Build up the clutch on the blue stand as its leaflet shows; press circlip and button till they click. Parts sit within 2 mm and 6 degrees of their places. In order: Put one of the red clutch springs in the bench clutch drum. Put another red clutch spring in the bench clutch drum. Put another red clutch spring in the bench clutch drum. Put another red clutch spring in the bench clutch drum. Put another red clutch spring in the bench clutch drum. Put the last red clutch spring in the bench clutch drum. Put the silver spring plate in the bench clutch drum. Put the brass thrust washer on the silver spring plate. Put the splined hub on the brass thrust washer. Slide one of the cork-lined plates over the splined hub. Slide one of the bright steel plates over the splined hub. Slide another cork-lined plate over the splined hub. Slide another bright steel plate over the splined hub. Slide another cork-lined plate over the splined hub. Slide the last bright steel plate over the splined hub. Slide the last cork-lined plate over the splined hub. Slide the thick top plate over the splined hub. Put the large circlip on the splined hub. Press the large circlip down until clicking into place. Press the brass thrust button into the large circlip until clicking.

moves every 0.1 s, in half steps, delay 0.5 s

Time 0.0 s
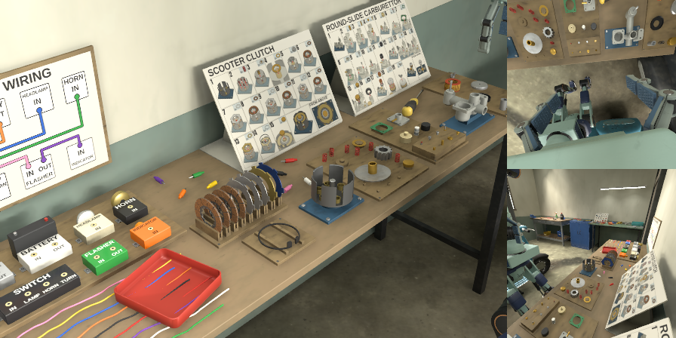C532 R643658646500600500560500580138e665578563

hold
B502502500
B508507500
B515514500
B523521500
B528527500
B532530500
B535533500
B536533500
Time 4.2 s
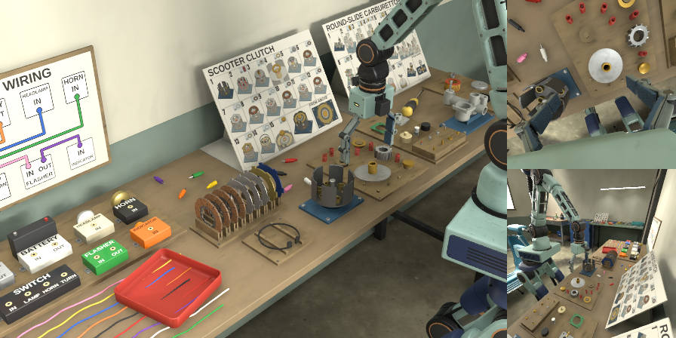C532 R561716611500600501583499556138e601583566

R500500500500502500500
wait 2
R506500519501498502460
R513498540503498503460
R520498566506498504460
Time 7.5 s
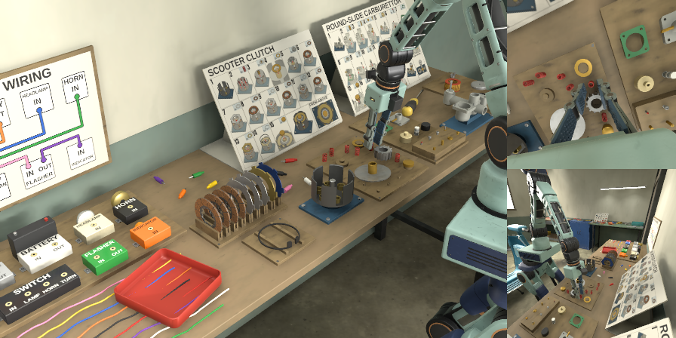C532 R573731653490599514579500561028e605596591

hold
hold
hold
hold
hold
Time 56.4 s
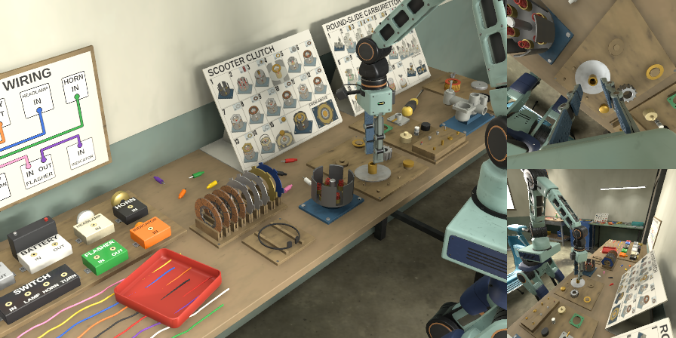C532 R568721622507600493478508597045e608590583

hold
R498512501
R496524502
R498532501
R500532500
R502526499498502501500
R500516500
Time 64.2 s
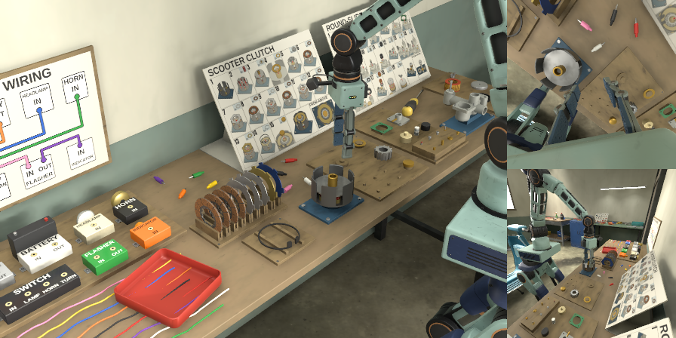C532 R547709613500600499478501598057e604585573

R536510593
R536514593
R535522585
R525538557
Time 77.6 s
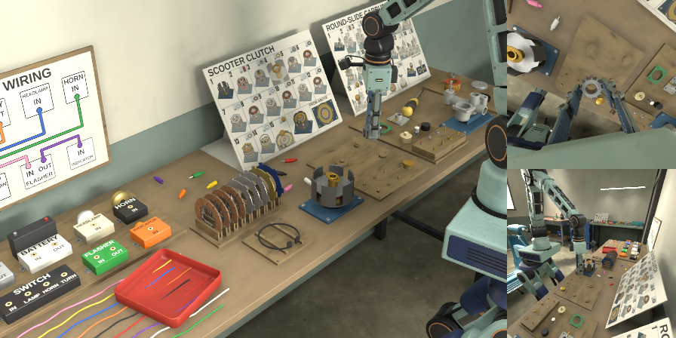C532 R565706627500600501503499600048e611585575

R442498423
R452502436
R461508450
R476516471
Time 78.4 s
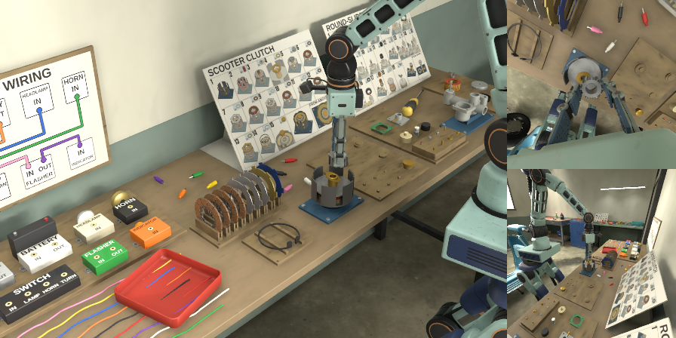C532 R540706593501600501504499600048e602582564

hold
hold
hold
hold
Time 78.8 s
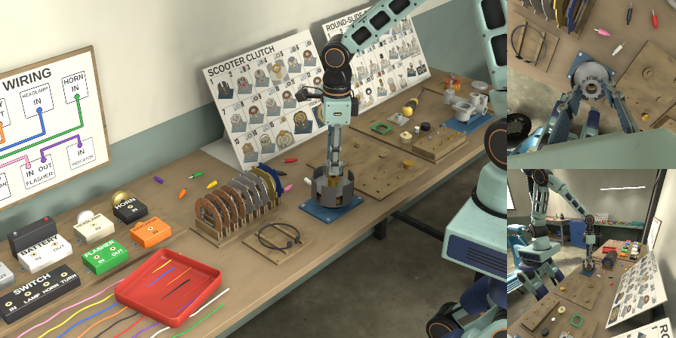C532 R538709591500600500503500600048e600583565

R500510500
R500520500
R500524500
R502524499
R502524499
R500524500
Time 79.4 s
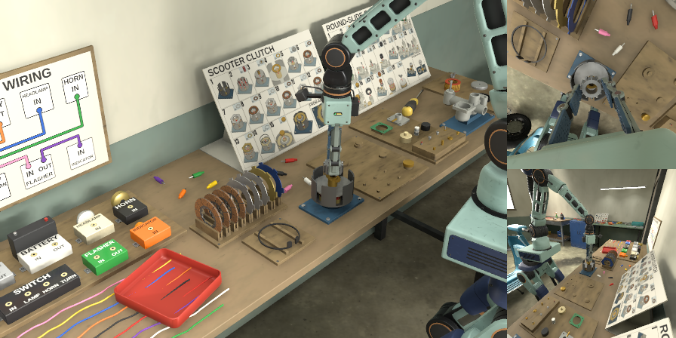C532 R538709591500600500503500600048e600583565

R500518500
R500514500
hold
hold
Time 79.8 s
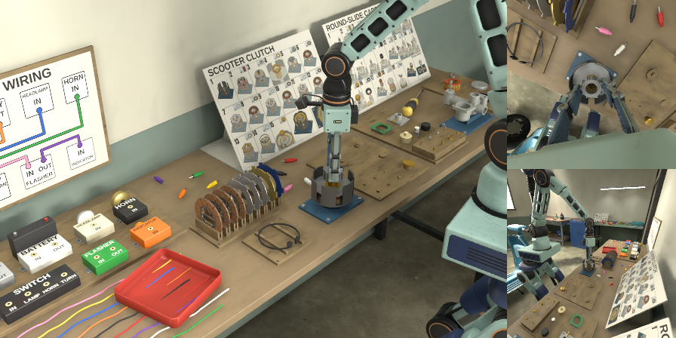C532 R538715591500600500503500600048e598585568

hold
hold
hold
hold
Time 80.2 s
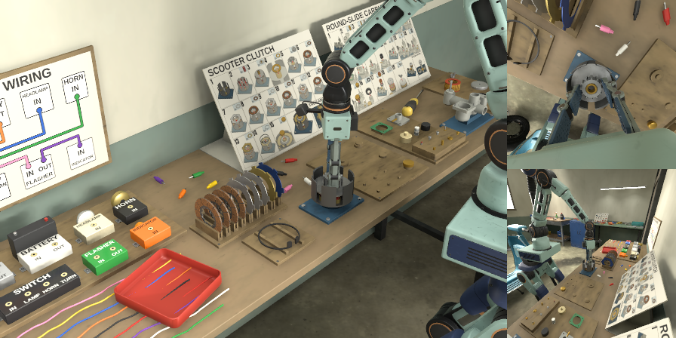C532 R538719591500600500503500600048e596586570

hold
R500498500500500500510
R500496500500500500508
hold
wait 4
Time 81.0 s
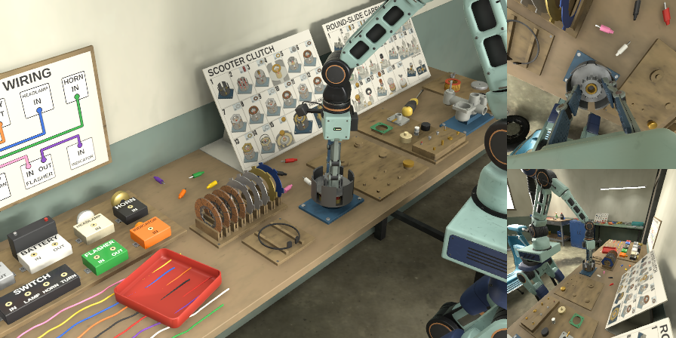C532 R538718591500600500503500600055e595586570

R500482500
R496462500500496500540
R482442493500488500540
R463436486499482498540
R437456475499478498540
R413482466500476500540
R403498464500474500530
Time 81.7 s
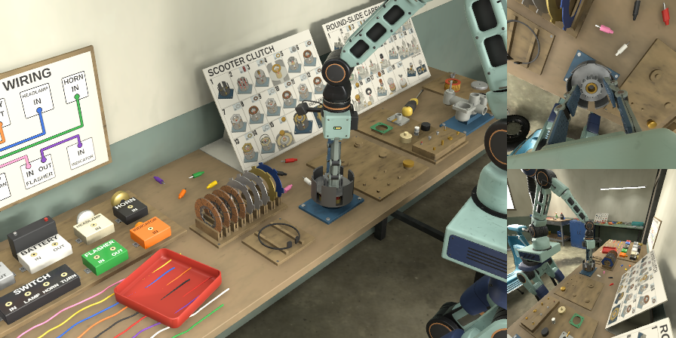C532 R538717591500600500503500600056e596586569

R403500464500472500500
R403500464500474500500
R403500464499474503500
R405500463499474503500
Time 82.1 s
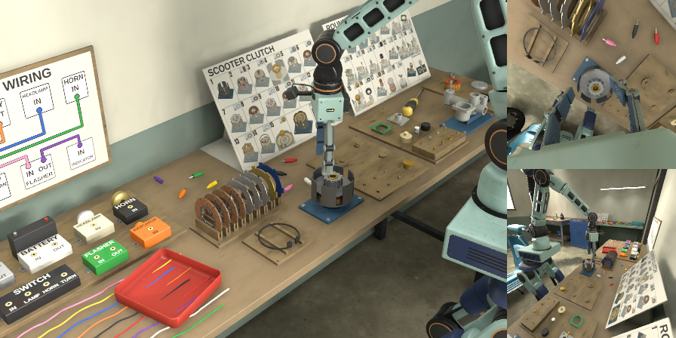C532 R530705588500600500490500600090e597584566

R405498463501474502500
R403500462501472502500
R403500464501474502500
R406500465501474502500
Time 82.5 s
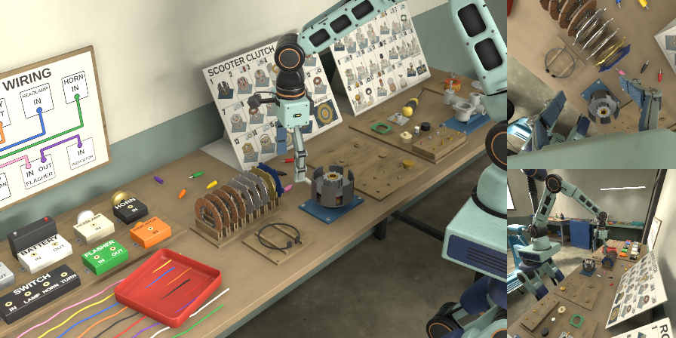C532 R509704580501600500470500596119e583592570

R411504467501474502500
R432520475501478502500
R455536482501484502500
R477534493501490502500
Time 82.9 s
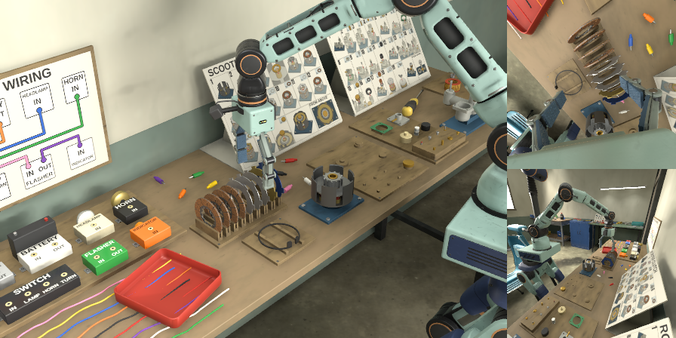C532 R488704572501600500451500587119e568602570

R491524500499494503500
hold
R502504499
Re502500506
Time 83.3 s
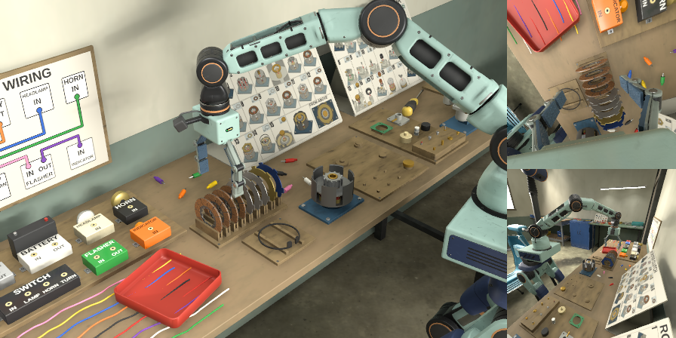C532 R469706564501600500435501576119e554616566

hold
hold
hold
hold
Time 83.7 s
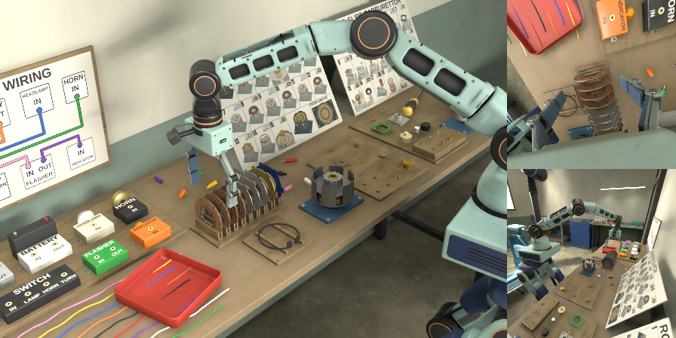C532 R466711564500600499431501573119e551621566

R494518501503500501492
R488536498505500502500
R489550496503500503500
R494550496502500504500
R497540499
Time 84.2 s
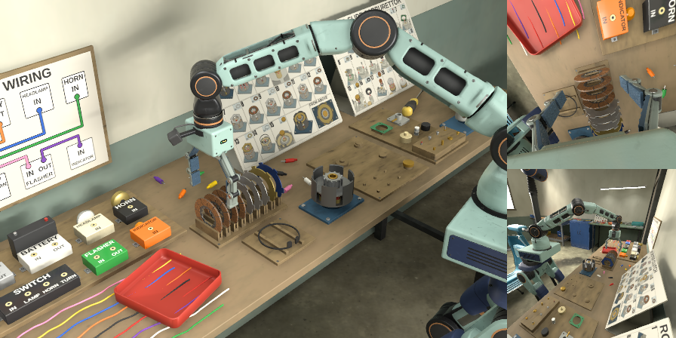C532 R466711563500600499431500573119e551621567

R500528500
hold
R501502502
hold
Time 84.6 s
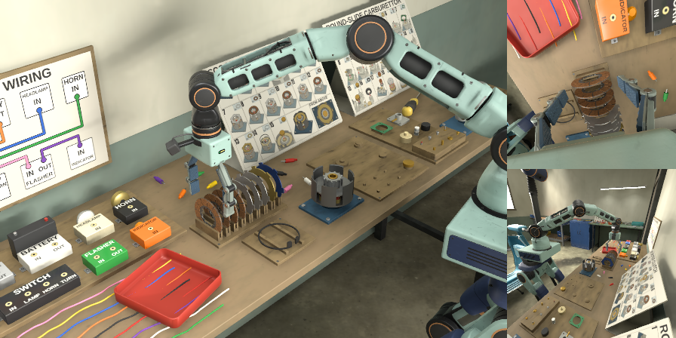C532 R464718563499600502432498573111e549624566

R500500500502500499481
hold
hold
hold
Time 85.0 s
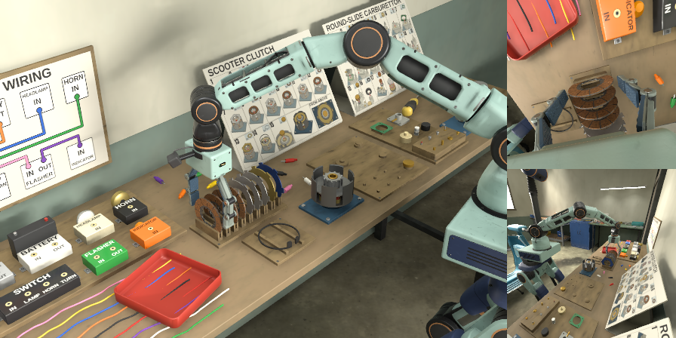C532 R464724563498600502432497573111e548626566

hold
hold
hold
hold
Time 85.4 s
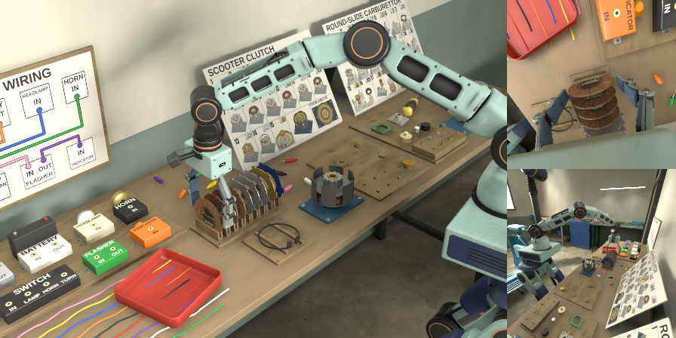C532 R464724563498600503431497573104e548626566

R500480500
R500454500
R498422501502502499500
R501404502501504497500
R510396502501506493500
R526404509502508490500
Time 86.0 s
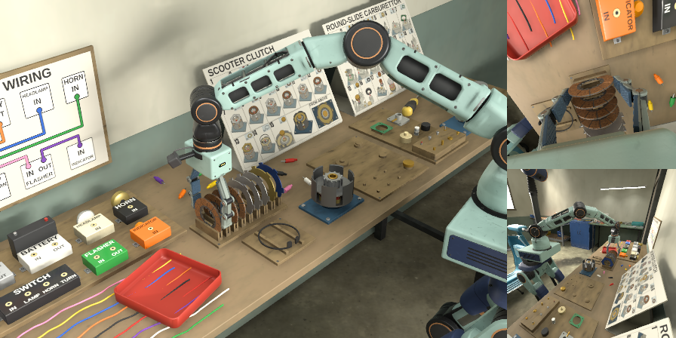C532 R464724563498600503432497573097e548626566

R557436521505510487500
R588472532508514483500e541454515
R604494538509518481500
R606502539508518479500
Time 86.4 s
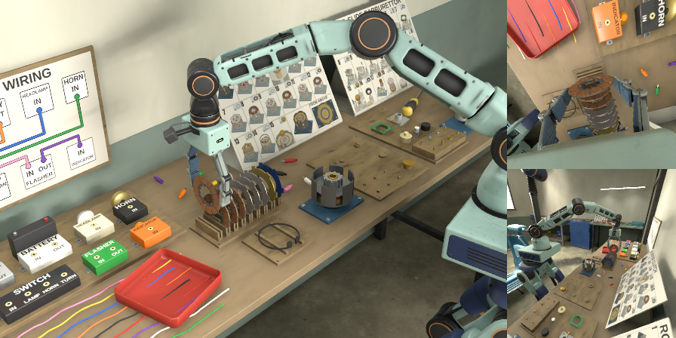C532 R464706563499600504433497574097e550620564

R606506537508518479500
R606508539508518479500
R607506541508518479500
R607506541508518479500
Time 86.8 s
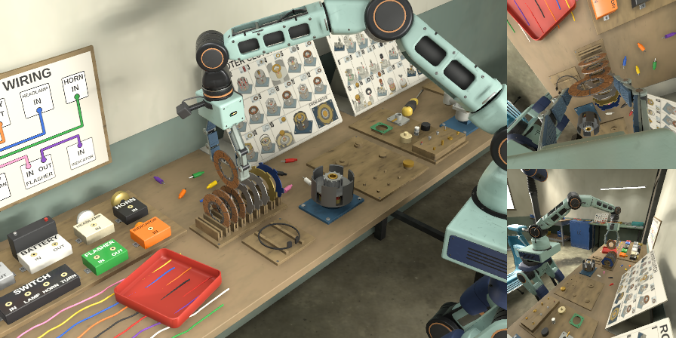C532 R479695568510599508440499580097e557611564

R606506539508518479500
R608506538510520478500
R606506539508518479500
R606506539508518479500
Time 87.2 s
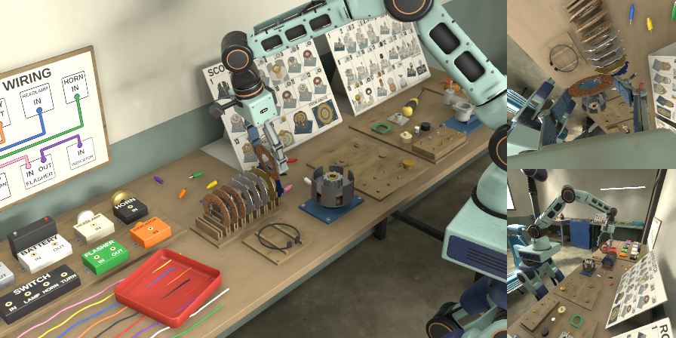C532 R502696577525596512452502588097e566602566

R598514536509518481500
R585524530508514483500
R550542520503508488500e494512522
R511556506502504495500
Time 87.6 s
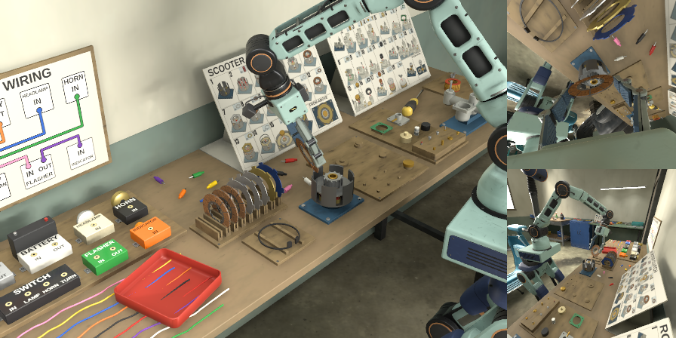C532 R525697585541590514465502594097e574596566

R485556496
R475542493
R480532494
R486524497
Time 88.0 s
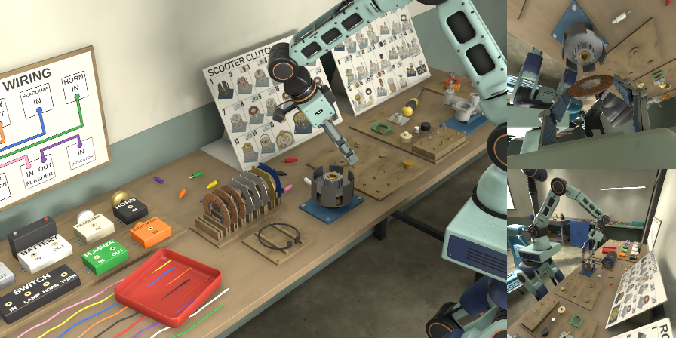C532 R545701593553584513476500597097e579594567

R488508497
R488494497
R488490497
R490494498
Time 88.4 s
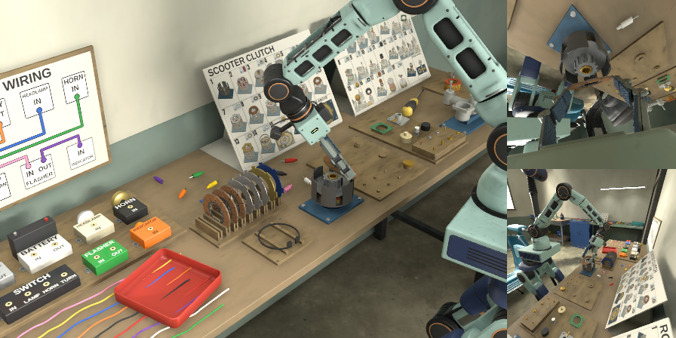C532 R542711592555582513477500597097e572600571

R495498498
hold
R500498500
hold
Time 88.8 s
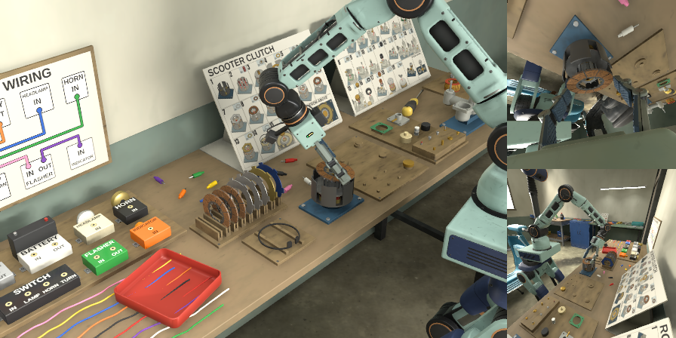C532 R540713591555583513477500597097e570602572

hold
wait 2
R500508500499500503500
R502516499499502507500
R502516499499502507500
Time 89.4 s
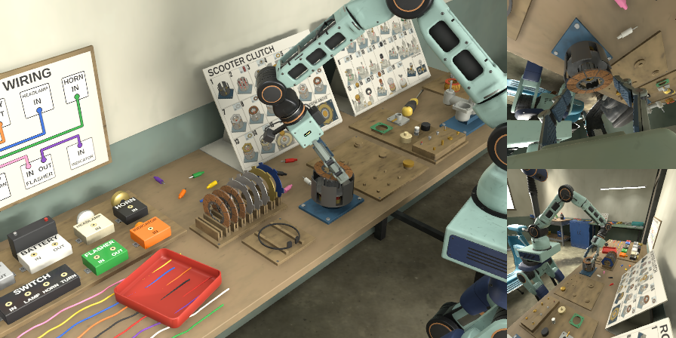C532 R539712591555583513477500597096e570602571

R500512500
R497508499
R496504500499500498500
R496502500502500490500
R496502500505500481500
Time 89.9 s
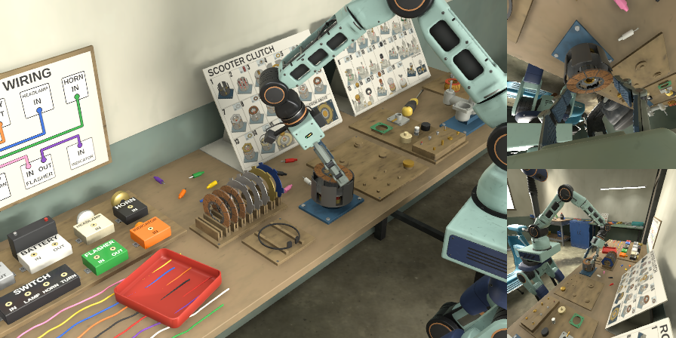C532 R539714591552584512478500598096e570602572

R497504499506498478500
R500504500505498481500
R500502500503500488500
R500502500503500492500
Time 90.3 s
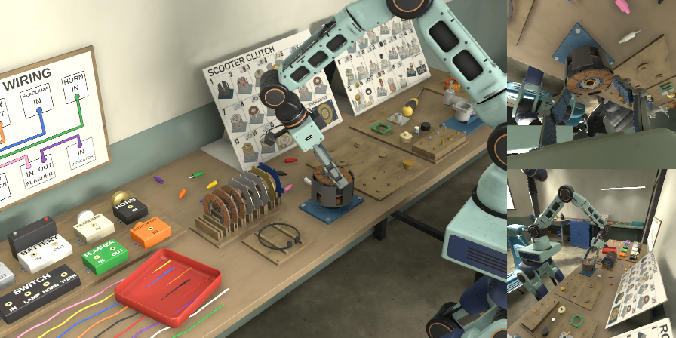C532 R538716591553584512478500598096e570602572

hold
hold
hold
R500498500500500500510
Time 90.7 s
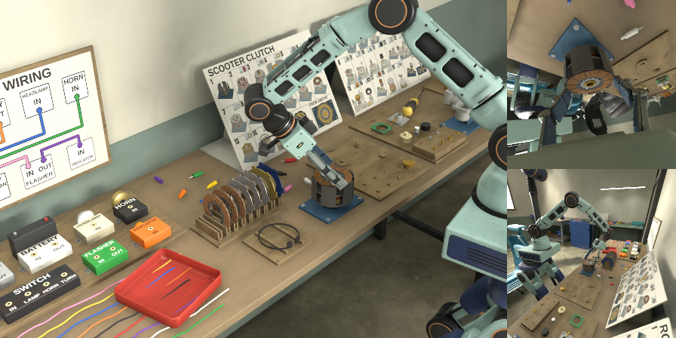C532 R538716591565575515477500597096e562610572

hold
R500498500
hold
hold
hold
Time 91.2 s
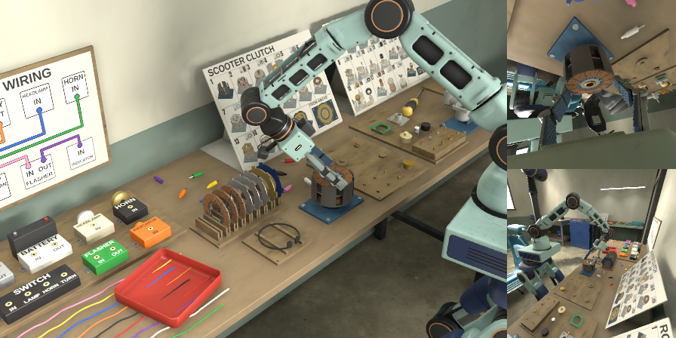C532 R538716591566573516477500597096e560612571

hold
R500482500499500503500
R496462500496498506525
R479448496494492511500
R456448493490486517500
R433464488488482523500
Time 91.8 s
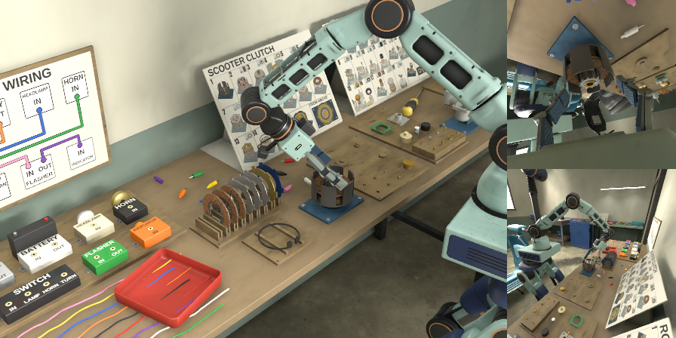C532 R538716591566573516477500597107e560612571

R421486484487480525500
R414498483485480526500
R414500483485480526500
R416500482485480526500
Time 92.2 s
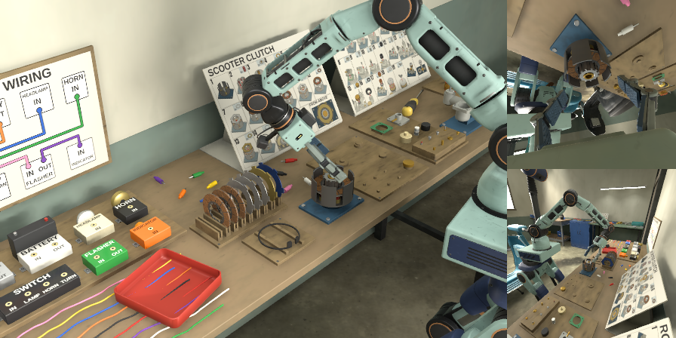C532 R536709591562577516475501597119e564607570

R413498481486480528500
R415498485486482528500e500510515
R415500485486482528500e497514519
R415502485486480528500
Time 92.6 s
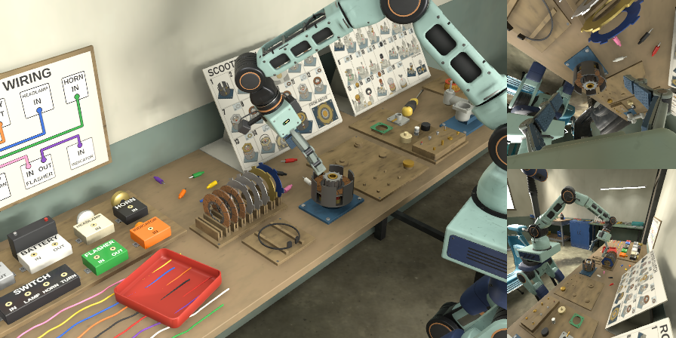C532 R519704587545588515460505592132e566604569

R421504484488480527500
R441520489490484522500
R460532493490488517500
R479534496492492512500
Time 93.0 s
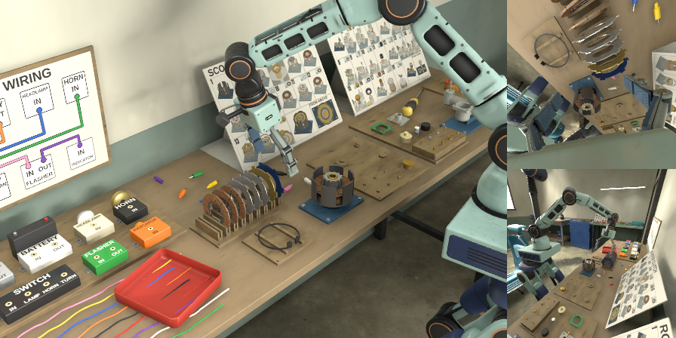C532 R501704583525596510446505584132e565606571

R493524499497496508500
R499512498
R500504500
hold
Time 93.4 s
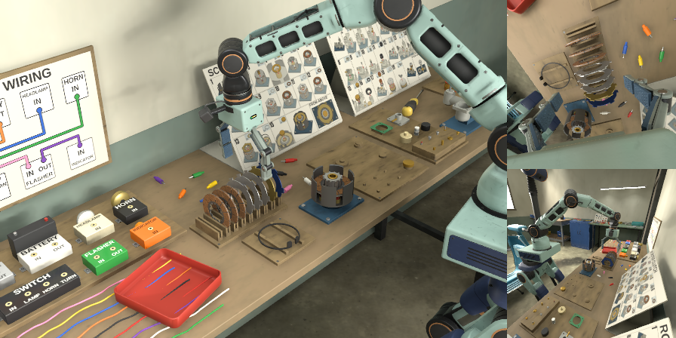C532 R484706580506600503434502575132e563610574

hold
hold
hold
hold
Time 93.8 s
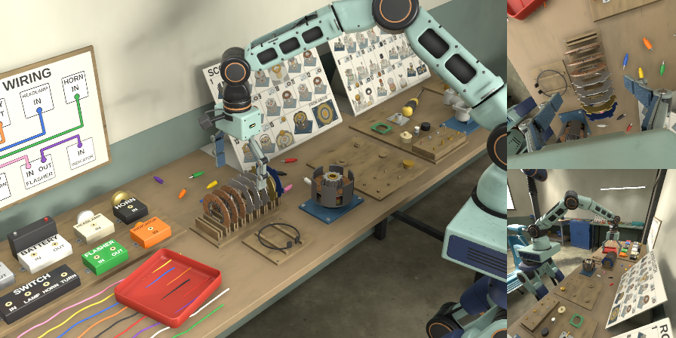C532 R481711579500600500431500572132e563611576

R500520500500500500492
R500540500
R500554500
R500552500
R500542500
R500528500
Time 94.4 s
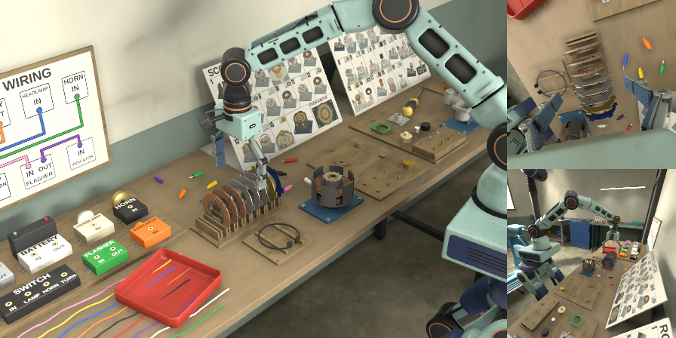C532 R481711580500600500431500573131e563611576

R500512500
R500504500
hold
R500500500500500500481
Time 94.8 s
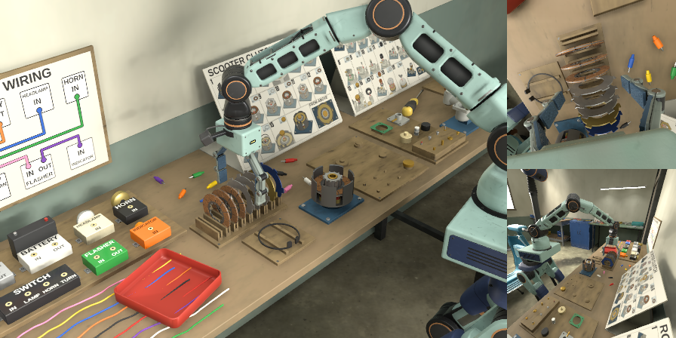C532 R481722580500600500431500573124e561615578

hold
hold
hold
hold
hold
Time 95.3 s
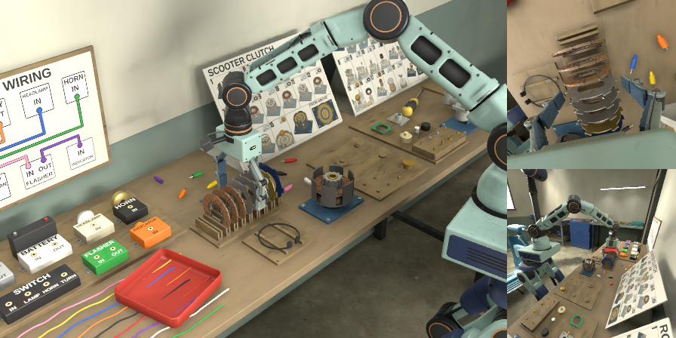C532 R481725580500600500431500573124e560617578

R500500500500500500495
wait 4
R500482500
R500458500500502500500
R501430502501502497500
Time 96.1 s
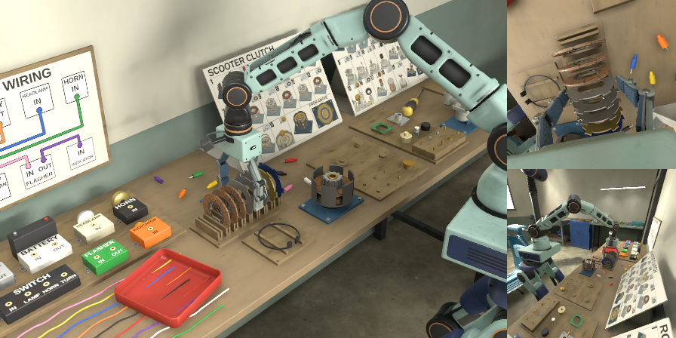C532 R481725580500600500431500573108e560617578

R501410502501504497500
R503400501502504495500
R514402503503506492500
R545428509507512486500
R576458515509518481500e531466491
